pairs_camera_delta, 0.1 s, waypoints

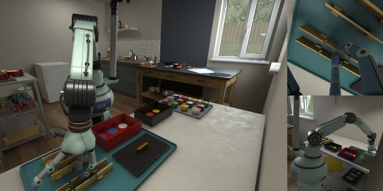R -203 240 433, -12 97 20, 66 -8 75, 79, tips 0 -111 126, 14 8 147, -14 8 147. Base. Camera 1194, 0 -94 -33

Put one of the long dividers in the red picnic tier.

position x=+0 y=+11 z=+4 rotation rx=-0.5 ry=+0.1 rz=-0.2 grip=-1 thumb thumb_x=+0 thumb_y=+0 thumb_z=+0 index index_x=+0 index_y=+0 index_z=+0 middle middle_x=+0 middle_y=+0 middle_z=+0 | base forward=+0 left=+0 turn_left=+0.0
